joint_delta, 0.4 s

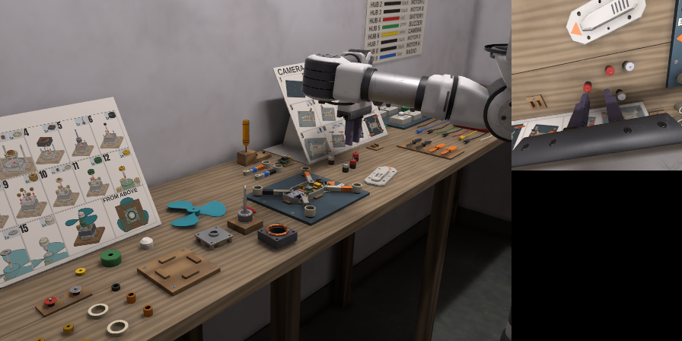R joints -23 95 93 97 86 87 105, 720 -222 71, 0 1 -100, -3 100 1, 27. Torso joints 606. Base. Camera -33 947 504, 65 -67 -36, -71 -70 0

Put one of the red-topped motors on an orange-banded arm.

R530487514477513489513500 B500500500
